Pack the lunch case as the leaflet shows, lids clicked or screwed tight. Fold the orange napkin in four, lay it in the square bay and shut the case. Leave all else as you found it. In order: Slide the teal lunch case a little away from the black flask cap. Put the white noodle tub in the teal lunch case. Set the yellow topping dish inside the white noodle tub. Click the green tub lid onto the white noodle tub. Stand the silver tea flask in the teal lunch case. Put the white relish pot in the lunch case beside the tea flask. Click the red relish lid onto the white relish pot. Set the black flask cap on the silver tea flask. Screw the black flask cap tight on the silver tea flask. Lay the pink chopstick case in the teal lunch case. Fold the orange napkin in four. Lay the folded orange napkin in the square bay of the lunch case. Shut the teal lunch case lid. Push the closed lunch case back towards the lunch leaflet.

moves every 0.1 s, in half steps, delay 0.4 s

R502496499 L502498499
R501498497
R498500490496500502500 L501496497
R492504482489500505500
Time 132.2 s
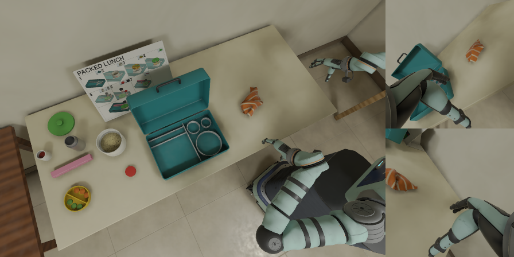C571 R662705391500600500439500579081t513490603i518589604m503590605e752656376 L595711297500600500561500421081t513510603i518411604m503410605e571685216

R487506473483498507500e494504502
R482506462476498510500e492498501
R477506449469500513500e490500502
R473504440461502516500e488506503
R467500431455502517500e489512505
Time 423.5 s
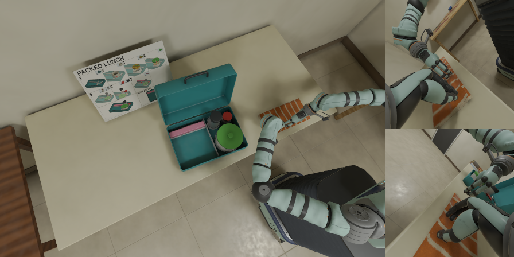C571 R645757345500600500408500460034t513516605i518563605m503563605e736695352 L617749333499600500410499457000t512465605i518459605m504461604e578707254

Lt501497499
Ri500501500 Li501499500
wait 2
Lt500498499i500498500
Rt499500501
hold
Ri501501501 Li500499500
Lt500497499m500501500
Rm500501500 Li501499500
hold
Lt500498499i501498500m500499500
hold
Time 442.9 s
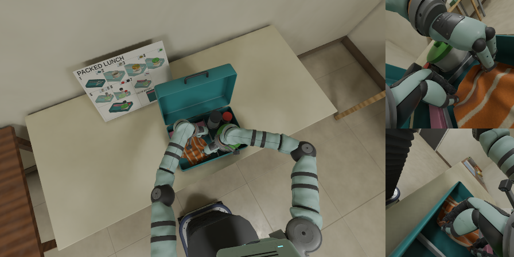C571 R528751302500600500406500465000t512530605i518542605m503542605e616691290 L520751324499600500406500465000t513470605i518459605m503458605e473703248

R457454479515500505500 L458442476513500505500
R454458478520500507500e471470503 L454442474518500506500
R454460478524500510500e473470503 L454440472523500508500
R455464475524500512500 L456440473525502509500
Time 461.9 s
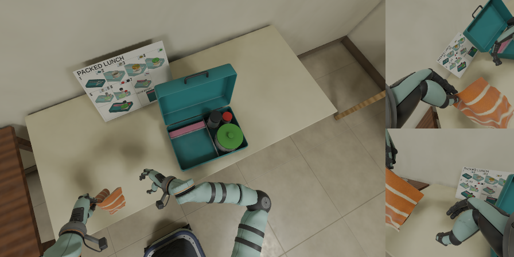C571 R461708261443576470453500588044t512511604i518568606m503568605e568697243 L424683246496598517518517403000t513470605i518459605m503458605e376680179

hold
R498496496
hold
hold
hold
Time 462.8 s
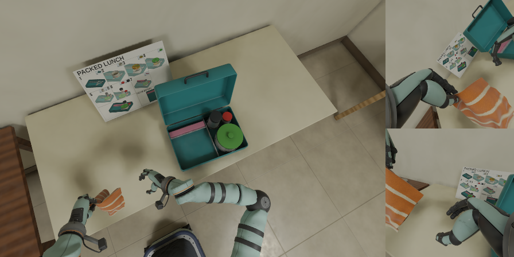C571 R461708261443576470453500588044t512511604i518568606m503568605e567697243 L423683246496598517518517403000t513470605i518459605m503458605e375680179

hold
R481474495500496500500t501502501i500499500
R461448495500492500500t501506501i500495500m500495501
R450436495502490499500t500506500m500495500
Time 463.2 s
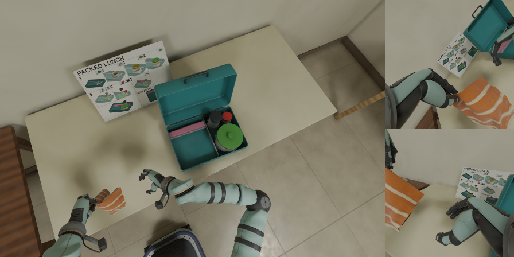C571 R461708261443576470453500588044t512511604i518568606m503568605e567697243 L423683246496598517518517403000t513470605i518459605m503458605e375680179

R447436492502488499500i500495500m500495500
R447452487500490500500t500504499m500499499
R451472481t501509499i500494499m500498500
R456494477501498502500t500499500i500500499
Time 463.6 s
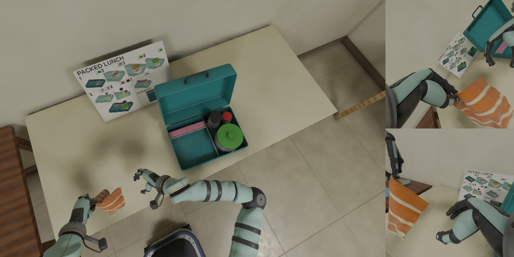C571 R455701261444577467450500586039t513514605i518565606m503566605e563694246 L423683246496598517518517403000t513470605i518459605m503458605e375680179

R461510475i500501500
R472518479
R480518484t500498500
R489512489500500500500
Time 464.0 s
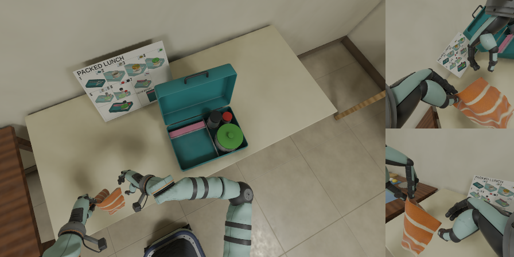C571 R444693258447577464445501583027t513521604i518559605m503562605e550689250 L423683246496598517518517403000t513470605i518459605m503458605e375680179

R495506493
hold
R499498498
R499498498
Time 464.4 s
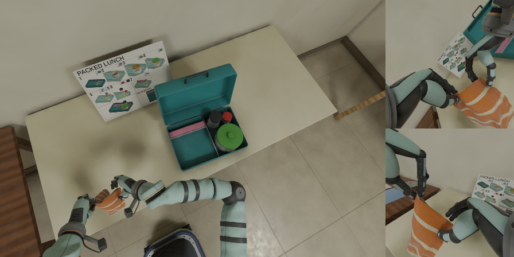C571 R438697254447577464444500583032t513517604i518562605m503561605e544692251 L423683246496598517518517403000t513470605i518459605m503458605e375680179

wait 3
R506494498t500505500i500495500m500495500
R507490497
Ri500495500m500495500
Rt500504500i500495500m500495500
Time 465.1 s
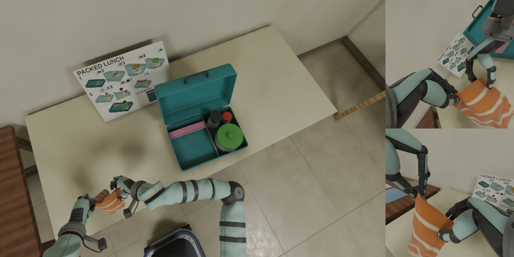C571 R437698254447577464444500583032t513517604i518562605m503561605e543692251 L423683246496598517518517403000t513470605i518459605m503458605e375680179

Rt500503500i500495500m500495500
Rt500503500i500495500m500495500
Rt500503500i500494500m500495500
R501496497t500504500i500495500m500495500
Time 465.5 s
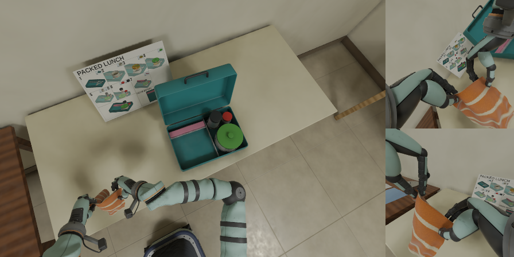C571 R438697254447577464444500583021t513522604i518556605m503556605e544692251 L423683246496598517518517403000t513470605i518459605m503458605e375680179

Rt500504500i500494500m500495500
Rt500504500i500494500m500495500
Rt500504500i500494500m500495500
Rt500504500i500494499m500495500
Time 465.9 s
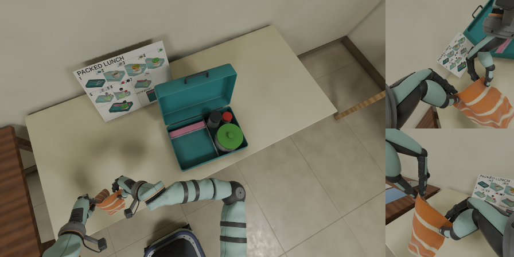C571 R438697254447577464444500583012t513525604i518550606m503550605e544692251 L423683246496598517518517403000t513470605i518459605m503458605e375680179

Rt500504500i500494498m500495500
Rt500505500m500494500
Rt500506500
Rt500506498m501497498
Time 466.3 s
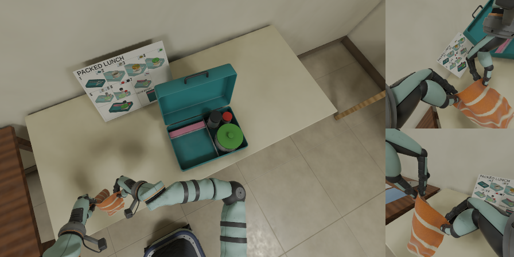C571 R438697254447577464444500583001t513530604i518544606m503544605e544692251 L423683246496598517518517403000t513470605i518459605m503458605e375680179

Rt501512496i499493497m501496497
Rt502517494i498489496m501494497
Rm500494497
hold
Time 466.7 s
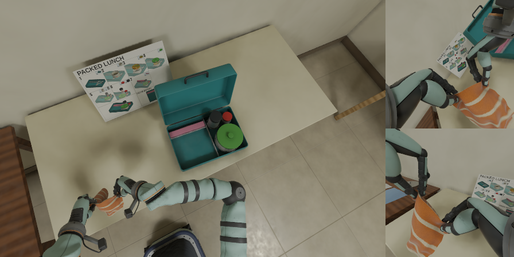C571 R438697254447577464444500583000t512530605i518542605m503540606e544692251 L423683246496598517518517403000t513470605i518459605m503458605e375680179

hold
hold
hold
hold
hold
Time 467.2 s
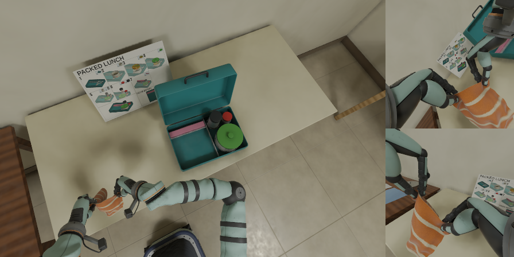C571 R438697254447577464444500583000t512530605i517541605m503539606e544692251 L423683246496598517518517403000t513470605i518459605m503458605e375680179

hold
Lt501487496i498507497
Lt501494498i499499500m500497500
Lt500508500i500486501m500488500
Lt500518500i500477501m500478501
Lt500520500i500480500m500482500
Li500485499m500486500
Lm500493499
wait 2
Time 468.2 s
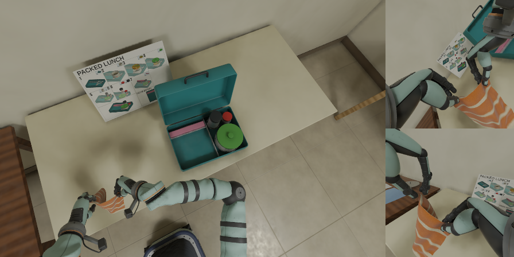C571 R438697254447577464444500583000t512530605i517541605m502539606e544692251 L423683246496598517518517403016t513475605i518447606m503447606e375680179

hold
hold
hold
R501494497502500499500 L496500495
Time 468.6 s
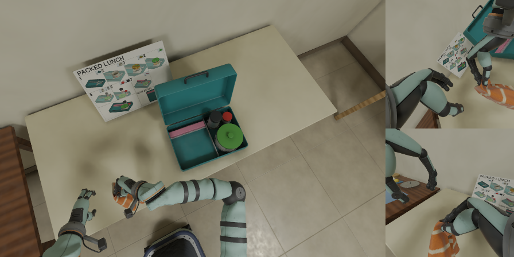C571 R438697254447577464444500583000t512531605i517542605m502539606e544692251 L423683246496598517518517403043t513489604i518433605m503433605e375680179

R501484497508498494500 L479514485e486528486
R501470497515494489500 L459530474499498498500e472544468
R501462497521492487500 L445544467500498496500
R502460495522492486500 L445550467501498491500
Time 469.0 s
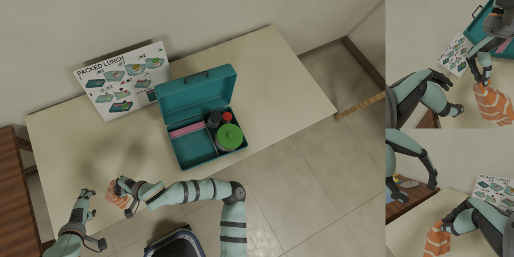C571 R438697254447577464444500583000t512531605i517542605m502539606e544692251 L423683246496598517518517403044t513489604i518432605m503433605e375680179

R502460495522492484500 L459556474501496482500
R505458496522492484500 L473558483500494474500
R505460496522492484500 L485556489500494470500e494574459
R504460498522492484500 L490554491502492469500e502576462
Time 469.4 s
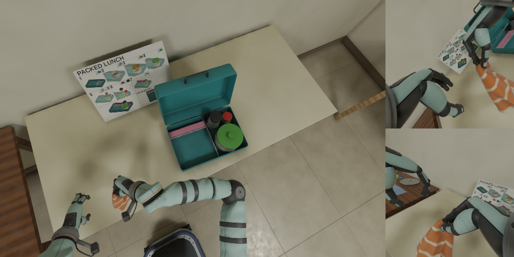C571 R439692254453584471441495581000t512531605i517542605m502539606e542686252 L415689241498598517519517403044t513489604i518432605m503433605e369688172

R503460497522492486500 L492554492502492469500
R505460496522492486500 L492552492502494469500
R505460496522492484500 L494552492501494467500
R505460496522492484500 L494552492502492469500
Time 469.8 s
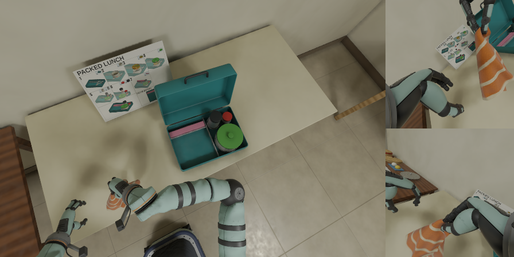C571 R440684254465592483435490575000t512531605i517542605m502539606e538676252 L409702237515597518526514404044t513489604i518432605m503433605e365703161

R505464496522492486500 L492552492502492469500
R503476497519492488500 L493550494503492471500e527562461
R503504497514494492500 L493542494503494475500
R504532498507498495500 L496530495501496482500
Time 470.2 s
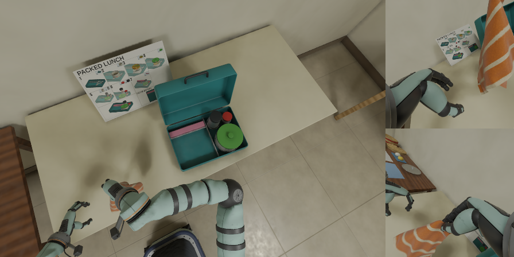C571 R440676254477597497429485569000t512531605i517542605m502539606e535667251 L408715236538590521534508406044t513489604i518432605m503433605e366718151

R504544498 L501514497501498491500
R502546499500500500500
R502540499 L502498499
R503532497e502532506
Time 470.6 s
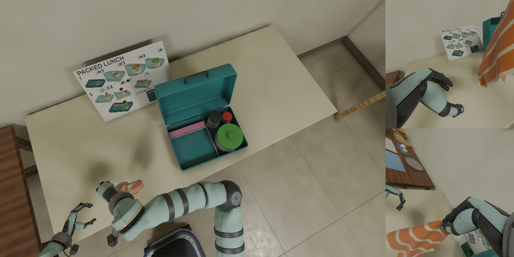C571 R441673254486598510424483563000t512531605i517542605m502539606e532663250 L406726235556579525540501408044t513489604i518432605m503433605e371730141

R503520497
R501508497
R501502497
hold
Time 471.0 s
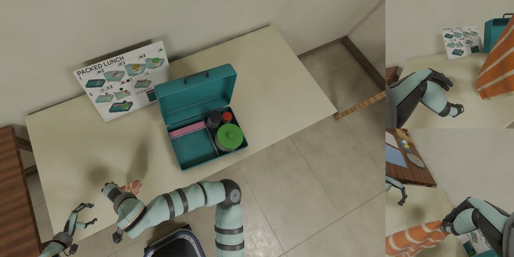C571 R441683255487599511424483562000t512531605i517542605m502539606e534669251 L406728235559577526540500409044t513489604i518432605m503433605e372732140

R502498499
R502498499
hold
hold
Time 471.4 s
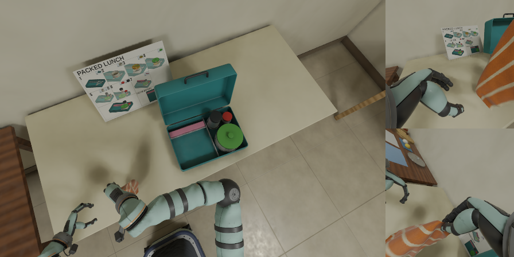C571 R441686254487599511424483562000t512531605i517542605m502539606e534672252 L406728235559577526540500409044t513489604i518432605m503433605e372732140

hold
hold
R504496498 L504496498
hold
hold
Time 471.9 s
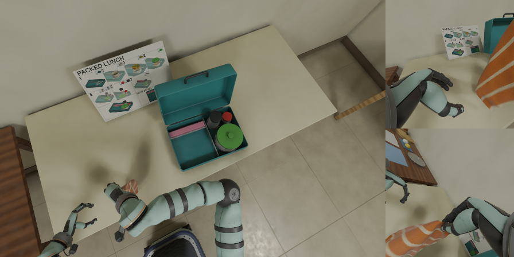C571 R441686254487599511424483562000t512531605i517542605m502539606e534672252 L406728235559577526540500409044t513489604i518432605m503433605e372732140

hold
hold
hold
hold
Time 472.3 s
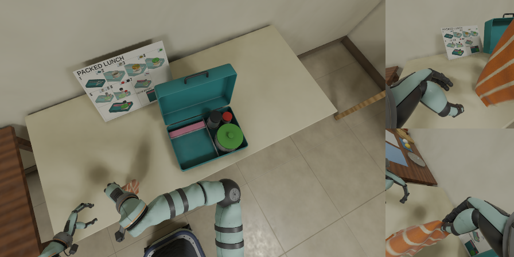C571 R441686255487599511424483562000t512531605i517542605m502539606e534672252 L406728235559577526540500409044t513489604i518432605m503433605e372732140

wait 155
L502496499
R504492498501506502500 L503494501501498497500
R504486500501512502500 L504490500503496497500
R507482501502516499500 L504484500504494494500
R507478501502520499500 L505482502506494493500
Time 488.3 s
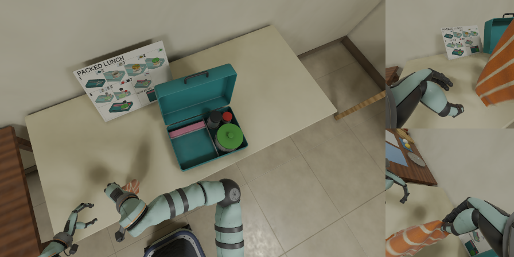C571 R441686255487599511424483562000t512531605i517542605m502539605e534672252 L406728235559577526540500409044t513489604i518432605m503433605e372732140

R507476501500522500500 L506482504506492493500
R507474501500524500500 L506480504505492491500
R507474501503524501500 L506480504505492491500
R507474501503524501500 L505480502506492493500
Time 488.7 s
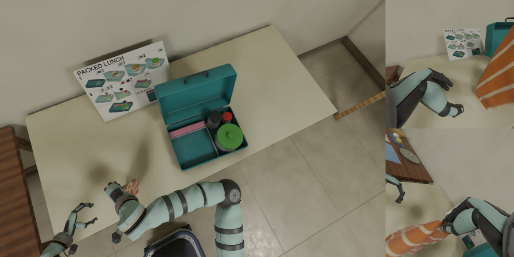C571 R442683255488598513432482571000t512531605i517542605m503539605e533667251 L407725236561573530544501410044t513489604i518432605m503433605e372733140

R508474503502524499500 L505480502506492493500
R507474501500524500500 L506480504505492491500
R507474501500524500500 L506480504507492491500
R508474503502526499500 L506480504508492492500
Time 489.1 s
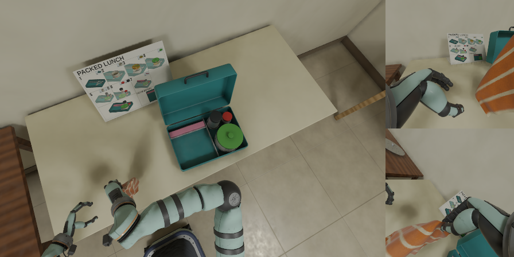C571 R444679256490598516444481581000t512531605i517542605m503539605e531661250 L408722237563569536549501413044t513489604i518432605m503433605e373734141

R509474501503526501500 L508480503506494493500
R509476501503524501500 L508480503505494491500
R507476501502524499500 L508480503505492491500
R508474503500524500500 L506480504506492493500
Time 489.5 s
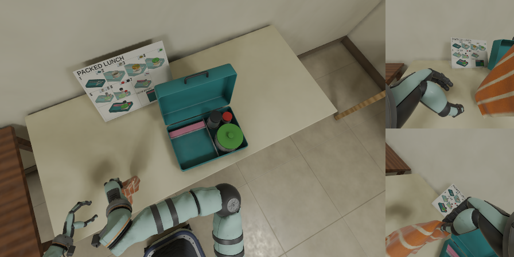C571 R445674257493598517461481590000t512531605i517542605m503539605e529653247 L409718238565563543554501416044t513489604i518432605m503433605e375735142

R508474503500524500500 L505480502506492493500
R507474501502524499500 L506480504505492491500e517512510
R507474501503524501500 L508480503507492491500
R507474501503524501500 L508480503508492492500
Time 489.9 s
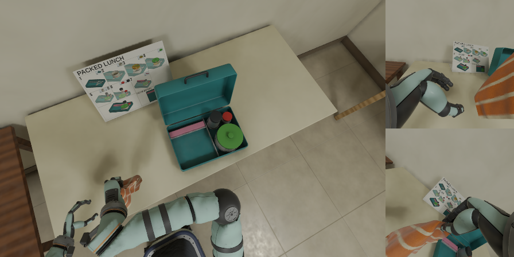C571 R446669258497598519479480596000t512531605i517542605m503539605e526645243 L410714240566557549559501419044t513489604i518432605m503433605e376736143

R507476501500524500500 L508482503506492493500
R508476503500524500500 L506480504505492491500
R507478501503522501500 L506482504504494494500
R507480501503518501500 L505484502504494494500
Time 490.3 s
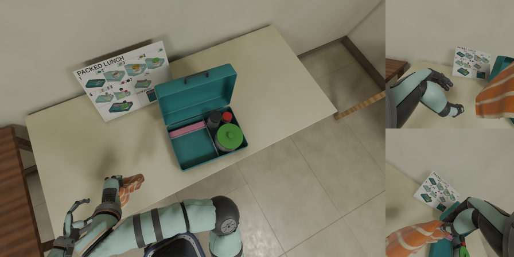C571 R448664259500598520497480598000t512531605i517542605m503539605e523637238 L411710241566550556564501423044t513489604i518432605m503433605e380738145

R504484500500514500500 L504488500
R504488498500510500500e489488485 L504492500503498497500
R504492498e494492492 L504492500
R504494498
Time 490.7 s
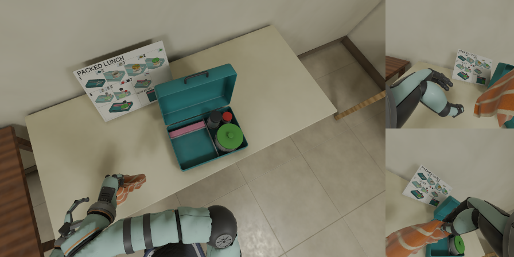C571 R449660260503598521514479597000t512531605i517542605m503539605e519631232 L412706242566545561568500427044t513489604i518432605m503433605e382739147

hold
hold
hold
hold
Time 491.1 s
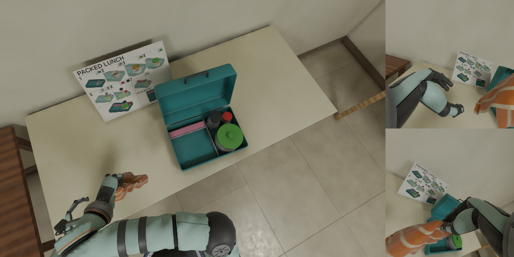C571 R449658260504598520520479596000t512531605i517542605m503539605e518628229 L412705242566542563569500428044t513489604i518432605m503433605e383740148

hold
hold
hold
hold
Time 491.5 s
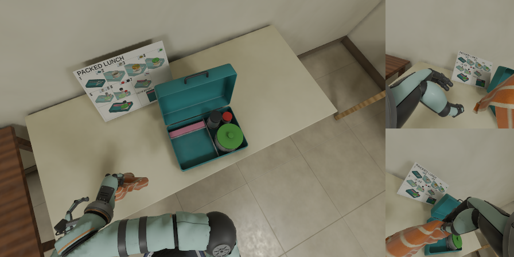C571 R449658260504598520520479596000t512531605i517542605m503539605e518628229 L412705243566542563569500428044t513489604i518432605m503433605e383740148

hold
hold
hold
hold
